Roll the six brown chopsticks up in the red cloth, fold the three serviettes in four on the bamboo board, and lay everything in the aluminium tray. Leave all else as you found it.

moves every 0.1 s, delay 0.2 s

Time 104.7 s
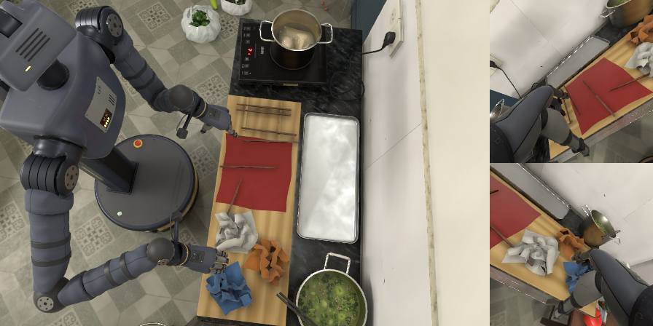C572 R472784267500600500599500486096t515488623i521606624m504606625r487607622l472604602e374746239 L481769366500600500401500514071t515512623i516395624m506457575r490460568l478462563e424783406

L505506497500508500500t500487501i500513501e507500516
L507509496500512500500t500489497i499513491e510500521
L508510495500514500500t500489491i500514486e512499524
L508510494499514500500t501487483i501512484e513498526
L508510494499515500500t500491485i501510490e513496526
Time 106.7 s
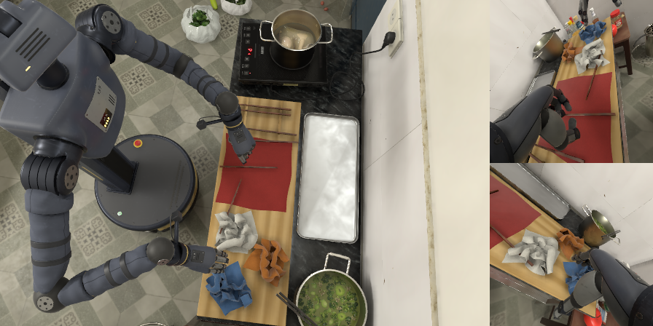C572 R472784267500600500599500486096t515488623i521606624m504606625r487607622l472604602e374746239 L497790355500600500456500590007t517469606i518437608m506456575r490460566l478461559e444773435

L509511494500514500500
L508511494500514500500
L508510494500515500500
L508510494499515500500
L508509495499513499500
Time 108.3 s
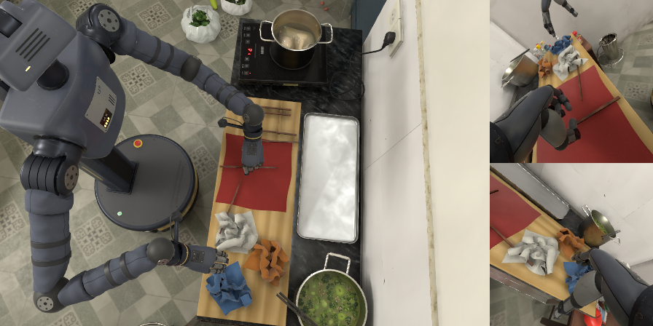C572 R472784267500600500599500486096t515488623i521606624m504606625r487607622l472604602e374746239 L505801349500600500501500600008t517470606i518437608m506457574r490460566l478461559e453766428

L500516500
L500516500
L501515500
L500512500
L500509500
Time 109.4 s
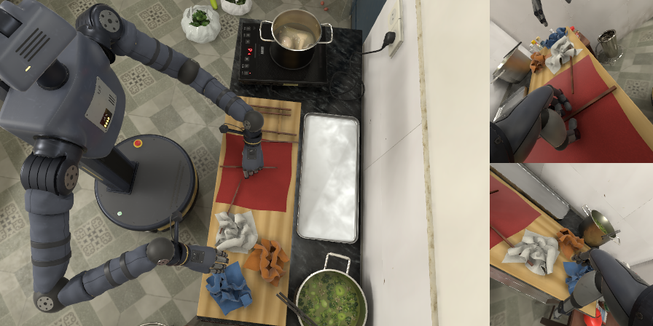C572 R472784267500600500599500486096t515488623i521606624m504606625r487607622l472604602e374746239 L505813349500600500501500600008t517470606i518437608m506457574r490460566l478461559e451769426

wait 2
Lt500495500i500505500
hold
Li500505500
Li501505500
hold
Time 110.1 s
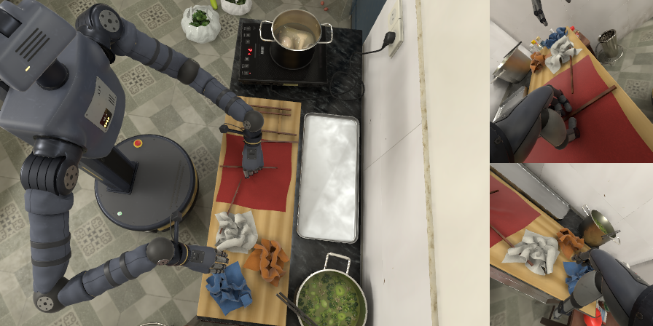C572 R472784267500600500599500486096t515488623i521606624m504606625r487607622l472604602e374746239 L505813349500600499501501600003t517466606i518440608m506457574r490460566l478461559e451769426

Lt500498500i500505500
Lt500498500i500504500
Lt500497500i500504500
Lt500500499i500502499
Lt501496498i501504498m500500497r500500497l501499498
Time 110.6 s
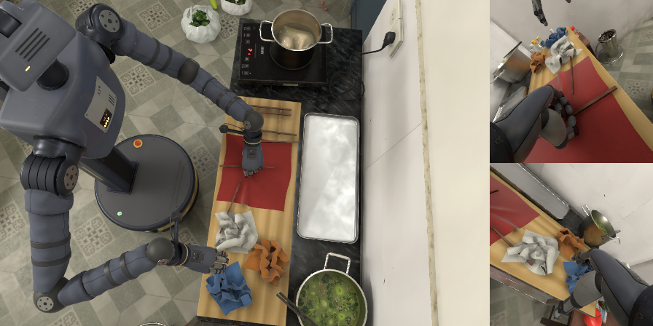C572 R472784267500600500599500486096t515488623i521606624m504606625r487607622l472604602e374746239 L505813349500600499501501600000t517464607i519445608m506457574r490460566l478461559e451769426

hold
Lm500500497r500500497l501499497
Lm500500497r500500497
Lm500500497l500500498
Lm500500497r500500497l500500498
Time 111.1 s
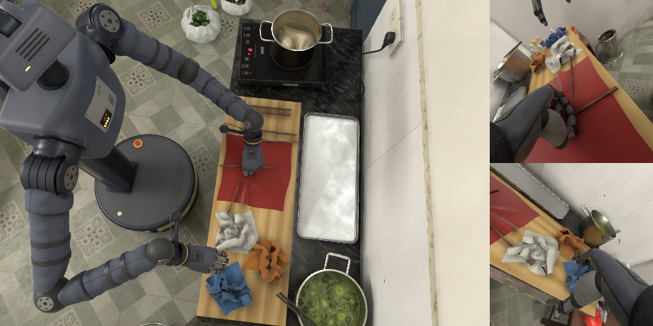C572 R472784267500600500599500486096t515488623i521606624m504606625r487607622l472604602e374746239 L505813349500600499501501600000t518463606i519446607m507457571r490460563l479460556e451769426

hold
L499499501m500500497r500500497l500499498
L499495501
L500491500
L501489499i500504498m500499498r499499499l500499499
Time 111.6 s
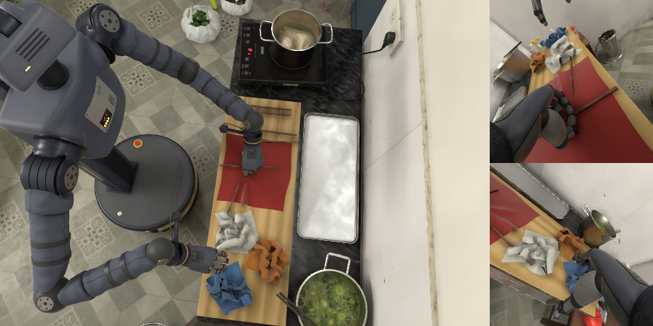C572 R472784267500600500599500486096t515488623i521606624m504606625r487607622l472604602e374746239 L505813349500600500501500600000t518463606i519446608m507456567r490460559l479460553e451769427

L500490500
L500491500
L500490500i501504498r500499499
L500490500
L500493500
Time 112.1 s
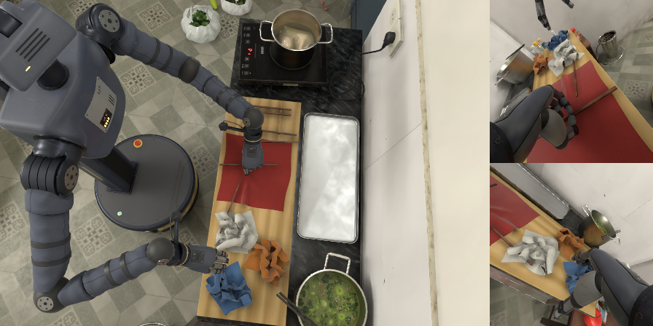C572 R472784267500600500599500486096t515488623i521606624m504606625r487607622l472604602e374746239 L505808349500600500501500600000t518463606i519446608m507455564r490459558l478458552e451768427

hold
hold
L500503500
L500505500499500500500
L500508500497500500500
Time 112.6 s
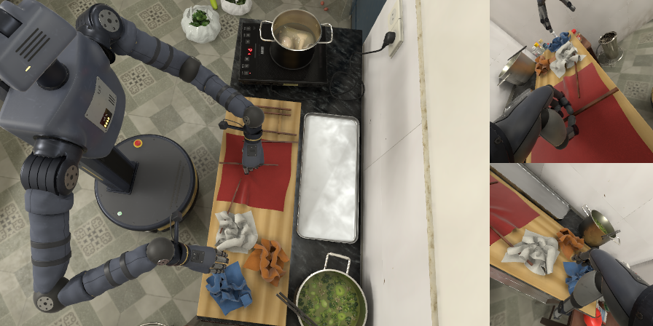C572 R472784267500600500599500486096t515488623i521606624m504606625r487607622l472604602e374746239 L505806349500600500501500600000t518463606i519446608m507455564r490458557l478458552e452767428

L501510500496500500500
L501511500496500500500
L500510500496500500500
L500509500497500500500
L500506500
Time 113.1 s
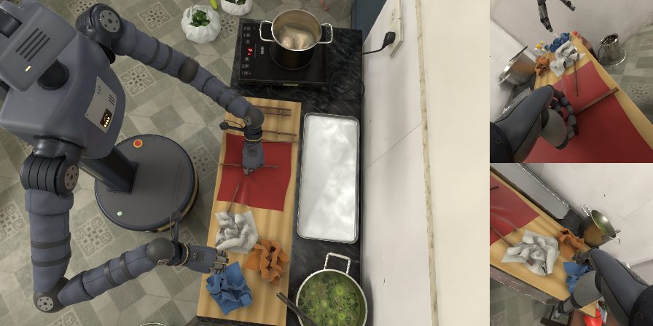C572 R472784267500600500599500486096t515488623i521606624m504606625r487607622l472604602e374746239 L505810349500600494501506600000t518463607i519446608m507455564r490458557l478458552e450769428

L500503499499500500500
L500501500
hold
hold
hold
Lt500497498i500503498
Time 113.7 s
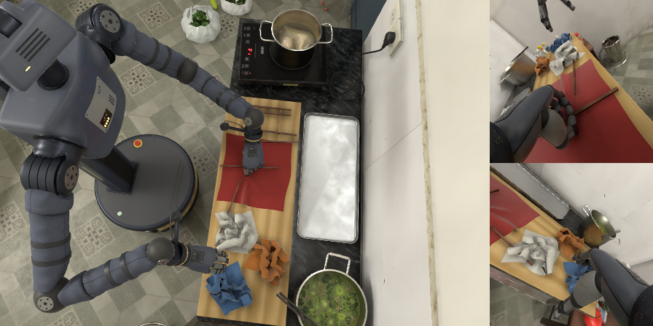C572 R472784267500600500599500486096t515488623i521606624m504606625r487607622l472604602e374746239 L505813349500600491501509600000t518463606i519446608m507455564r490458557l478458552e449770428

Lt500499500i500501500
Lt500501500i500499500
Lt500502500i500498500
L500500500t500504501i500496500
Lt500505500i500495500
Lt500503500i499494500m500501504r500501504l500501502
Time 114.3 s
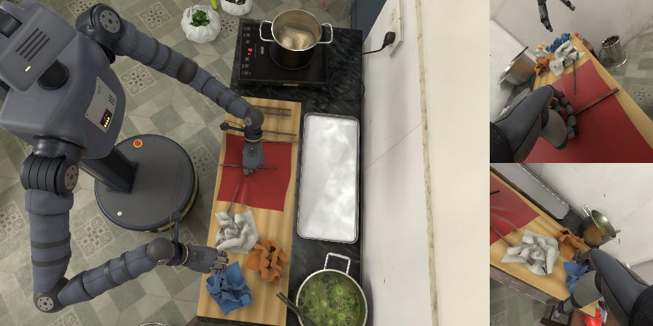C572 R472784267500600500599500486096t515488623i521606624m504606625r487607622l472604602e374746239 L505813349500600491501509600000t518464607i519445608m507455564r490458557l478458552e449770428

Lm500501507l501503503
Lm500501507l500501503
Lm500500506r500500502
Lr500500502l500500502
Lr500500502
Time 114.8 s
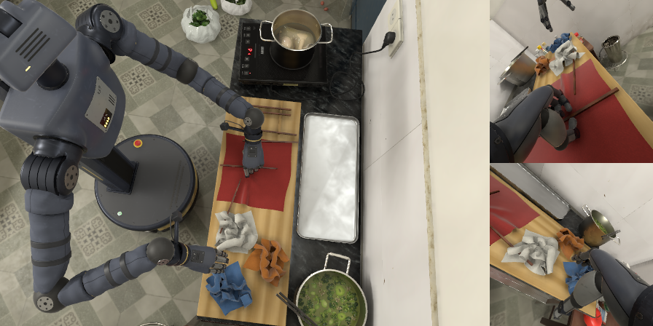C572 R472784267500600500599500486096t515488623i521606624m504606625r487607622l472604602e374746239 L505813349500600491501509600006t518468607i518438608m507457570r490459561l479461555e449770428

Lr500500502
Lr500500502l500500502
Lr500500502
Lt500496500i500505500r500500502l501500502
Lt500495500
Li501505500
Li501506500
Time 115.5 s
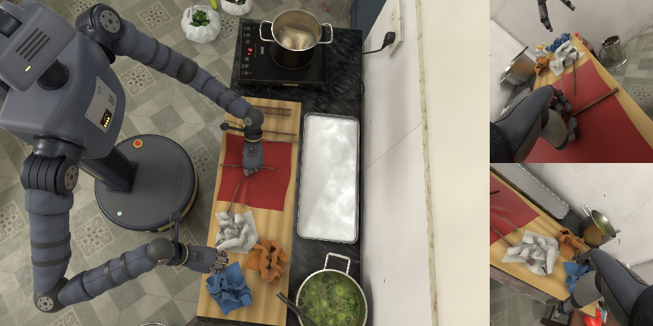C572 R472784267500600500599500486096t515488623i521606624m504606625r487607622l472604602e374746239 L505813349500600491501509600003t518467607i518440608m507457574r490459565l479461559e449770428

Lt500499500
Lt500499499i501505499
Lt500501499i500502499
Lt500498498i500503498m500500498r500500498l500500499
Lm500500497r500500497l500500497
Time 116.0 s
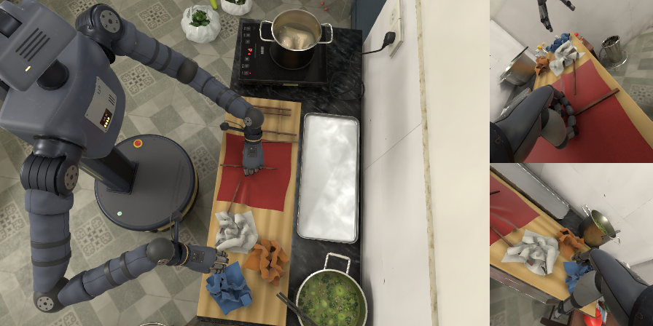C572 R472784267500600500599500486096t515488623i521606624m504606625r487607622l472604602e374746239 L505813349500600491501509600000t517464607i519447609m507457574r490459566l479461559e449770428

Lt501496498i501504498m500500497
Lm500500497r500500497
Lm500500497r500500497l501499498
Lm500500497l501499498
L500499500m500500497r500500497l500499498
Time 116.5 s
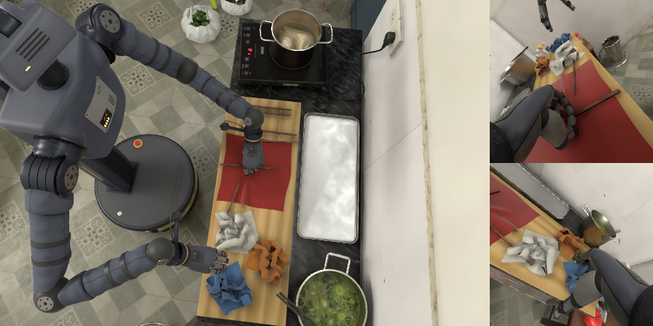C572 R472784267500600500599500486096t515488623i521606624m504606625r487607622l472604602e374746239 L505813349500600491501509600000t518464606i519447608m507456570r490459562l479461556e449770428

L500496500
L500492500m500500497r500499498l500500498
L500490500
L500490500
L500491500
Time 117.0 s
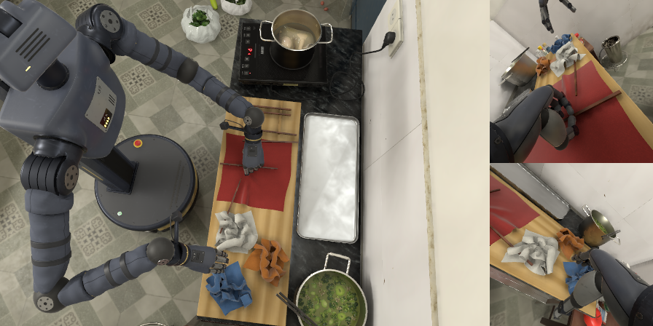C572 R472784267500600500599500486096t515488623i521606624m504606625r487607622l472604602e374746239 L505810349500600491501509600000t518464606i519447608m507456565r490459559l479459553e449770428

L500491500m500499500r499499499l500499499
L500494500
hold
hold
L500500500500498500500
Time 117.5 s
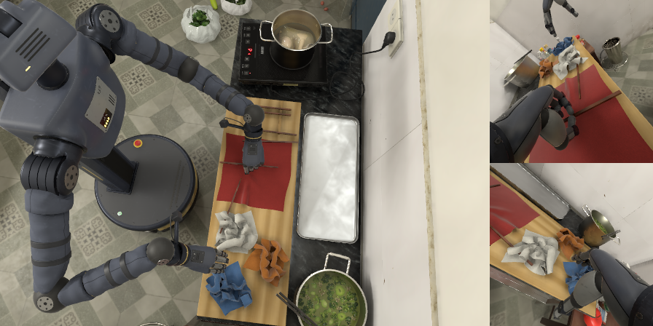C572 R472784267500600500599500486096t515488623i521606624m504606625r487607622l472604602e374746239 L505806349500600491501509600000t518464606i519447608m507456565r490458557l478459552e450769429

L500500500500494500500
L500500500500490500500
L499500500500488500500
L499500500500487500500
L499500499500487500500
L499500499500487500500
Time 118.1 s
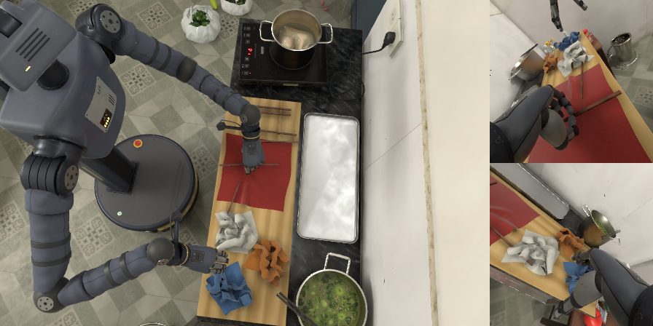C572 R472784267500600500599500486096t515488623i521606624m504606625r487607622l472604602e374746239 L505807349501600492488508599000t518464606i519447608m507455565r489458557l478459552e448771430

L499500499500487499500
L499500499500486499500
L499499499500486500500e493504503
L499500499500487500500e497501506
L500500500500487500500
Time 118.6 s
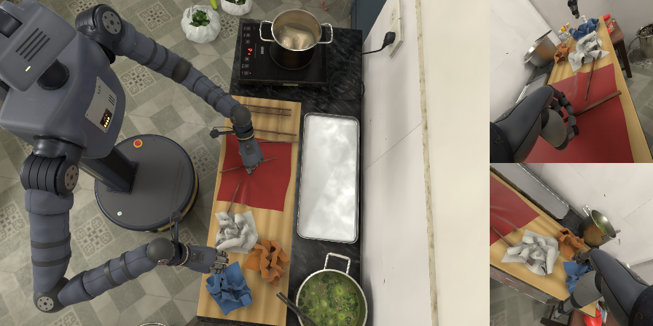C572 R472784267500600500599500486096t515488623i521606624m504606625r487607622l472604602e374746239 L505807348503600492464509593000t518464606i519447608m507455565r489458557l478459552e442775431

L499500499500487500500
L499500499500487500500e495503500
L499500499500487500500e499501503
L500500500500486500500
L499500499500486500500e498502499
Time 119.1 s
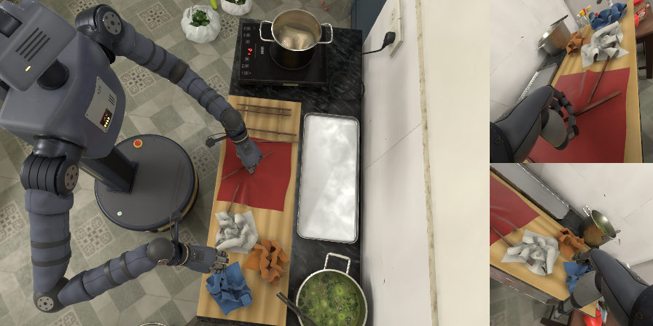C572 R472784267500600500599500486096t515488623i521606624m504606625r487607622l472604602e374746239 L504807348505600493442508581000t518464606i519447608m507455565r489458557l478459552e440776431

L499500499500487500500e501499500
L500499500500487500500
L499499499500487500500e499501496
L499500499500487500500e502499498
L500501499501487500500
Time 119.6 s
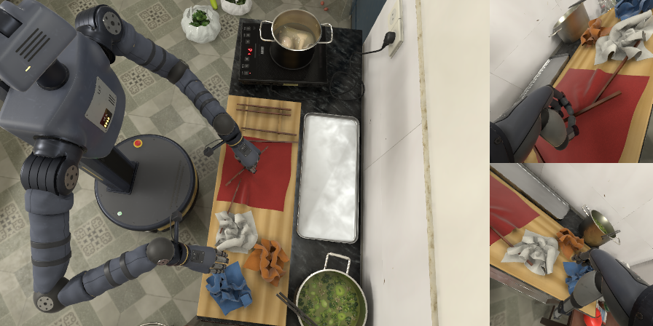C572 R472784267500600500599500486096t515488623i521606624m504606625r487607622l472604602e374746239 L504806348506600494423509564000t518464606i519447608m507455565r489458557l478459552e439777431

L499500499500487500500
L499500499500486500500
L499500499500486500500
L499500499501487500500
L500501499501487500500
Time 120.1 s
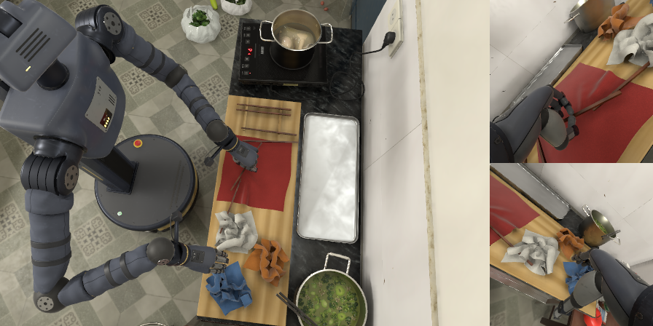C572 R472784267500600500599500486096t515488623i521606624m504606625r487607622l472604602e374746239 L504807347507600496410508542000t518464606i519447608m507455565r489458557l478459552e437779426

L500502499500487499500
L499507500500487499500e495502489
L499511500500487500500
L499512499500489500500
L500511500500492500500
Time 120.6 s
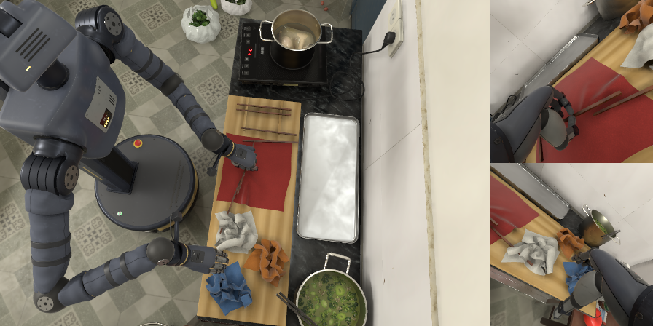C572 R472784267500600500599500486096t515488623i521606624m504606625r487607622l472604602e374746239 L504807347509600498403509521000t518464606i519447608m507455565r489458557l478459552e433780419

L500507500
hold
hold
hold
Lt500498500i500502499
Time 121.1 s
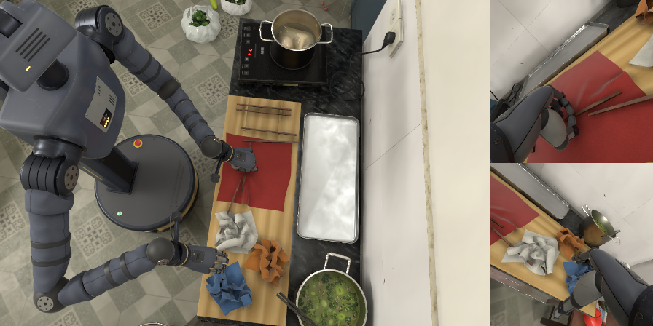C572 R472784267500600500599500486096t515488623i521606624m504606625r487607622l472604602e374746239 L504812347509600499401509507000t518464606i519447608m507455565r489458557l478459552e431781416

Lt499500500i500501500
Lt500502500i500498500
Lt500503500i500497500
Lt501505500i500495500
Lt500505501i499491500m500501504r500502503l500500502
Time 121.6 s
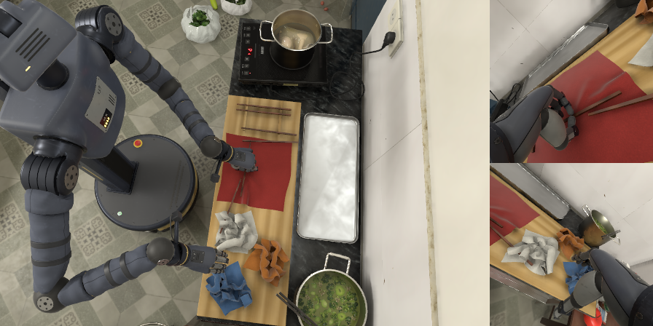C572 R472784267500600500599500486096t515488623i521606624m504606625r487607622l472604602e374746239 L504812347509600499401509507000t517465606i519447608m507455565r489458557l478459552e431781416

Lt500502500m500500506r501502504l500500503
Lm500500506r501503504l500501503
Lm499500505r500500505l501503504
Lm499501504r500500504l501502504
Lr500499503l501501504
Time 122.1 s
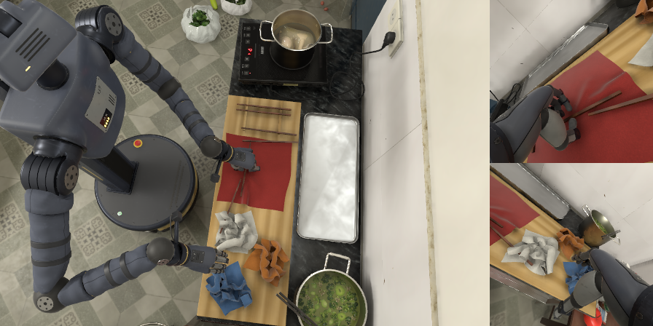C572 R472784267500600500599500486096t515488623i521606624m504606625r487607622l472604602e374746239 L504812347509600499401509507007t518469606i518437608m507456571r490460561l478459555e431781416

Lr500500502l500500502
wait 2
Rm500499500
Ri498500500m500485500r500492501l500499501
Ri496500500m500453485r500462496l502480507
Ri495500500m501445465r502437471l505448498
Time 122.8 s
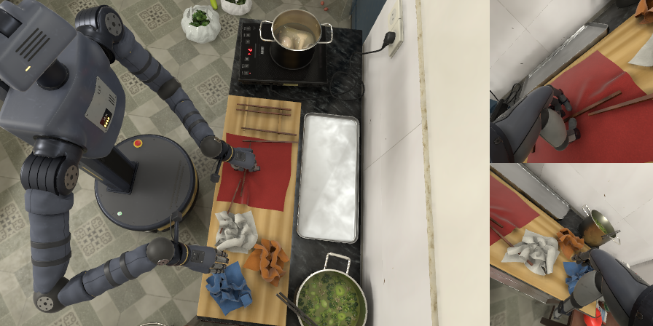C572 R472784267500600500599500486096t515488623i521606624m504605625r487607622l472604602e374746239 L504812347509600499401509507007t518469606i518437608m506457574r490460566l478461559e431781416

Rm502458453r502446450l507438471
Ri498500500m502482464r502474451l505459452
Rr501495473l502486464
Rl500500482
Rr501500498
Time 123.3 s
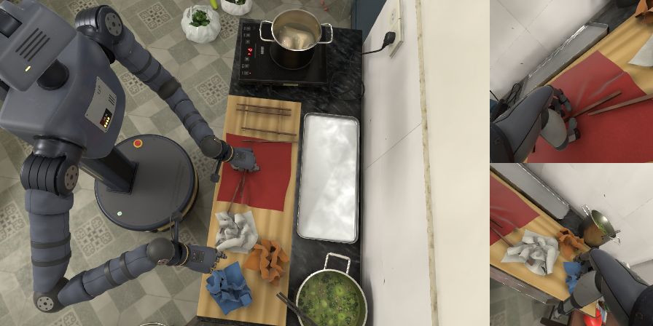C572 R472784267500600500599500486071t515488623i516605624m506544577r489540571l479538570e374746239 L504812347509600499401509507007t518469606i518437608m506457574r490460566l478461559e431781416

Rt500508501i500492501r500501498 L500495501
Rt500512501i500489501 L500488501
Rt500513501i500488501r500500499 L501483502500502500500
Rt500511497i499487491 L503483503500506500500
Rt500511491i500486486 L505488507500510500500
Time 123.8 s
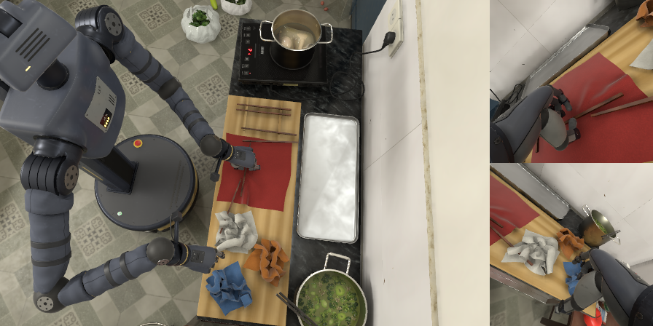C572 R472784267500600500599500486061t515495624i516598625m506543575r490540566l478539560e374746239 L504810347509600499401509507007t518469606i518437608m506457574r490460566l478461559e432781416

Rt501513483i501488484 L507494509500513500500
Ri501490490 L508498511500515500500
Rt500511491i501490496 L508500510500516500500e513493526
Rt500511497i501490499 L508500510500516500500e515490528
Rt501510499i501489500 L509500510500515500500e513490525
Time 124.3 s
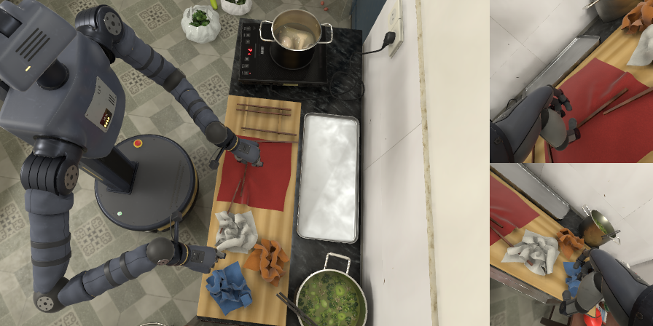C572 R472784267500600500599500486029t517515608i516575608m506543575r490540566l478539560e374746239 L507805351508600498405509529007t518469606i518437608m506457574r490460566l478461559e436779423

R501500503t501509499i500495500 L508500510500515501500
R503502509500501499500i501496500 L508500510500516501500
R507504517500503499500t500504500i500498500 L509500511499516500500
R510506525500504499500t500499500 L509500511499515500500
R511506529499504498500t500501500 L508500511500515500500
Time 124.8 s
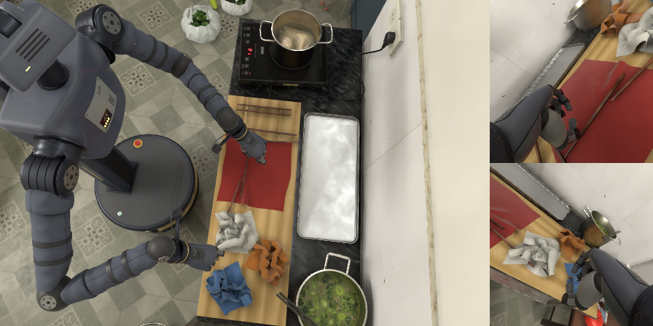C572 R473785269501600500599499485010t517529606i518564608m506543575r490540566l478539560e375748240 L512805356507600496417508556007t518469606i518437608m506457574r490460566l479461559e443774436

R511507529499504498500t500499499i500498499l501500499 L508500510500515500500
R511507528499504498500t501503498i501496498m500500498r500500498l501501498 L508500510500515500500
R511507529500504498500t500501500i500500499m500501500r499500500l500501500 L508500510500515500500
R511507529500505499500i500501501r500500501 L508500510500516500500
R511507529499505499500t500500501m500500501r500500501l500500501 L508500511499516501500
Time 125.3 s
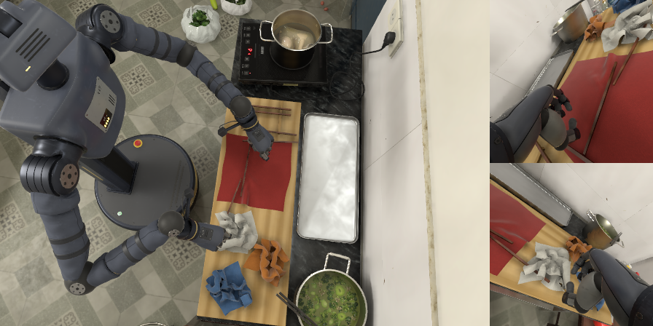C572 R479788284504600499597496477007t518530605i518561607m506543573r490540565l479539559e385761249 L516805362506600494437508577007t518469606i518437608m506457574r490460566l479461559e448768444

R511507529499504498500 L509500511499515501500
R511507529500504498500 L508500510500515500500
R511507528500504498500 L507500509500515500500
R510509527500503498500 L508500510500515500500
R509513524500503499500 L509500510500516500500
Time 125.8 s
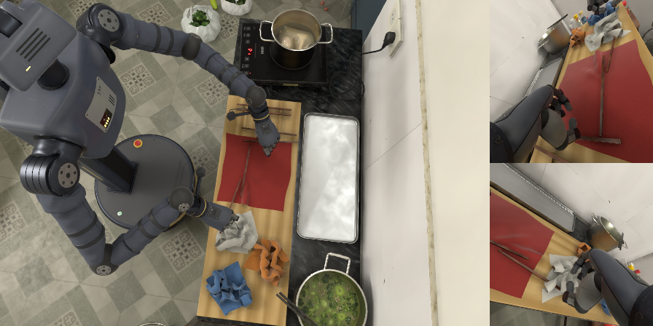C572 R485792299506600498595493470007t518531606i518563608m506543574r490540566l479539560e395772262 L520805367503600492459508591007t518469606i518437608m506457574r490460566l479461559e453762447

R508519521 L509500510500516500500
R506520517 L508500510500515500500
R504517511 L508500510500515500500
R502511507500500499500 L507499508500514500500
L505499506500511500500
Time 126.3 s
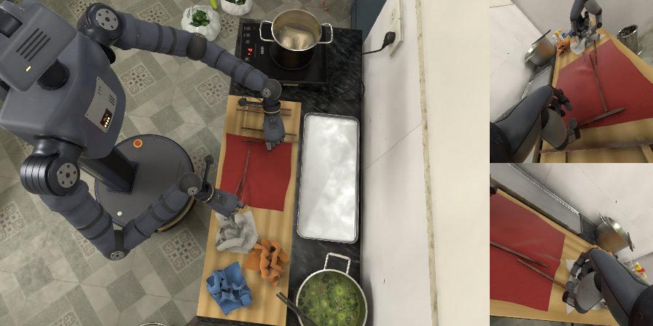C572 R490801312508600497594492466007t518531606i518563608m506543574r490540566l479539560e401777274 L525805373501600491489509599007t518469606i518437608m506457574r490460566l479461559e458757444

L503500504501507500500
hold
hold
hold
R500502500 L500501504500501500500
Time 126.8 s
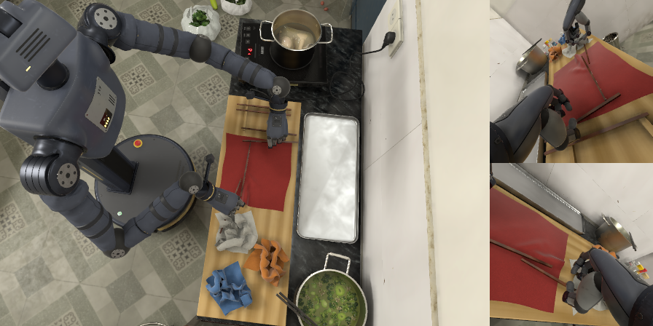C572 R490802313509600497594491466007t518531606i518563608m506543574r490540566l479539560e400778275 L527805375499600492503508600007t518469606i518437608m506457574r490460566l479461559e462753440

R500505500 L500501509500503500500
R500508500 L501502513500504500500
R500509500500499500500 L501502516500505500500
R499510500 L501503517500505500500
R499510500500499500500e498498497 L501504515500505500500
R500512499 L500509510500504500500
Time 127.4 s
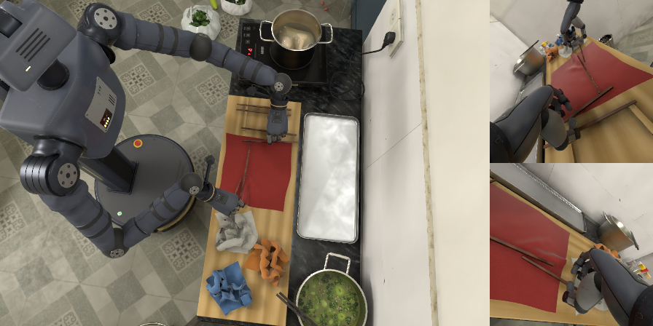C572 R490806313508600497594491466007t518531606i518563608m506543574r490540566l479539560e399779275 L527806380499600492509508599007t518469606i518437608m506457574r490460566l479461559e463753441

R501513499 L500513505
R500512500 L499513502
R499509501 L500509501
L500505500
R500501500
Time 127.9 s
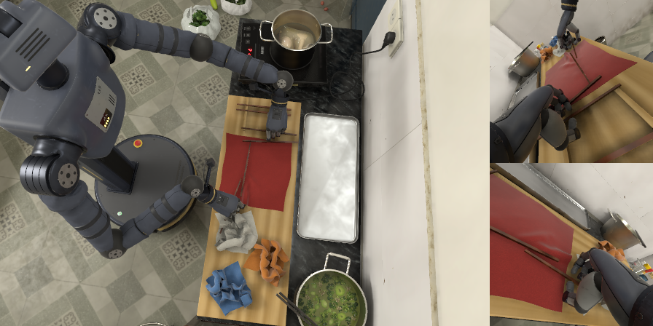C572 R490811312508600497594491467007t518531606i518563608m506543574r490540566l479539560e397779275 L527810385499600492514509599007t518469606i518437608m506457574r490460566l479461559e463752440

hold
Rt500499501
R500501500t500503501i500495500 Lt500496500i500505499
Rt500504501 Lt500495500
Ri501494499 Li500505500
Rt500503500i501494499 Li500505500
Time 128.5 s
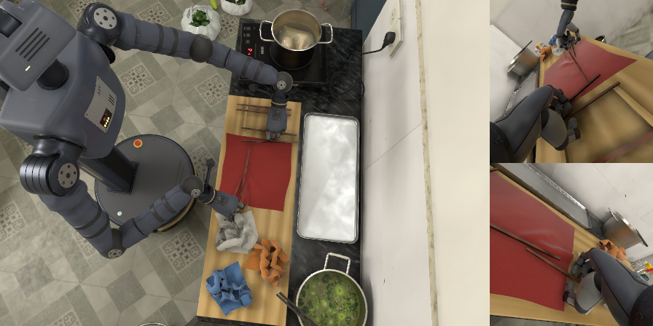C572 R490813313508600498594491467006t517532606i518562608m506543574r490540566l479539560e397779275 L527812385499600492514508599006t518468606i518438608m506457574r490460566l479461559e463753439

Ri501495500 Li501505500
Ri500495500 Lt500499500i501505500
Rt500498500i500499499 Lt500498500i501505500
Rt501502499i501496498m500500498r500500498l500500498 Lt500500499i500501499
Rt501503499i501496498m500500497r500500497 Lt500498498i500503497m500499498r500499498l500499498
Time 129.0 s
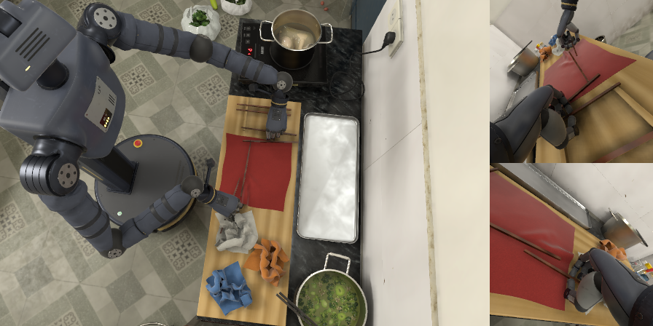C572 R490813313508600498594491467000t517536606i519554608m506543574r490540566l479539560e397779275 L527812385499600492514508599000t518464606i519445608m506457574r490460566l479461559e463753439

Rm500500497r500500497l501500497 Lm501500497r500500497l501500497
Rt500503499m500500497r500500497 Lt501496498i501504498l501499497
Ri500496498m500500497r500500497l501501498 Lm500500497r500500497l501499498
Rm500500497r500500497l500500498 Lm500500497r500500497l500500498
Rm500500497r500500497l500500498 Li500503499m500500497l500500498
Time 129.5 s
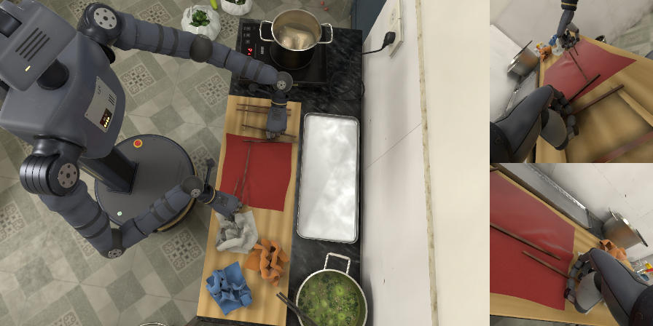C572 R490813313508600497594491467000t518536606i519553608m506543571r490540563l479539557e397779275 L527812385499600492514508599000t518464605i519447607m507457571r490460563l479461557e463753439

Lm500500497r500500497l500500498
Rm500500497r500501498l500501498
L500499500t500497499m500500497r500499498l500499498
R501499503 L500496500
R502497506m500501499r499501499l500501499 L500492500
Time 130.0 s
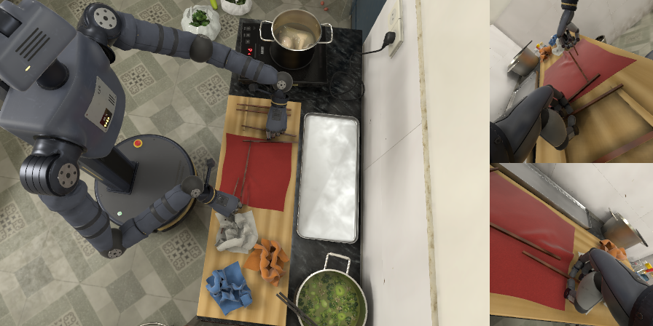C572 R490813313508600497594491467000t517536606i519553608m507543567r490540559l479540554e397779275 L527812385499600492514508599000t518464605i519447608m507457567r490460560l479460554e463753439

R504497511 L500490500t501496499m500499499r499499499
R504498515 L500491501
R504499517 L500491501
R505499516 L500491500
R505499516 L500490499
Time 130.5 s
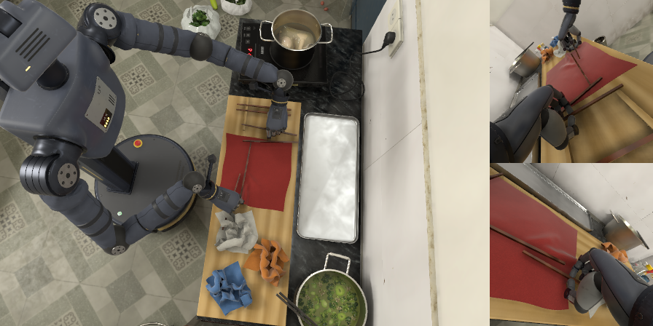C572 R491812317508600497594491467000t517536606i519553608m507544564r490541558l478541552e399780279 L527809385499600492514508599000t518463606i519447608m507456564r490459558l478459552e463752441

R504500517 L500492500
R504500517 L500495500
R504499517
R504499516
R505500516
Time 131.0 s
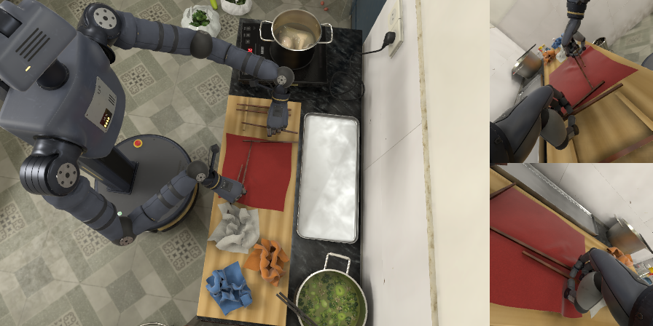C572 R494812326508600497594491467000t517536606i519553608m507544564r490541558l478541552e404782286 L527804385499600492514508599000t518463606i519447608m507456564r490458558l478459552e463751442

R505499517500499500500e510500510
R504499516e510499509
R505497516500498500500
R505497516500498500500
R505497516500498500500
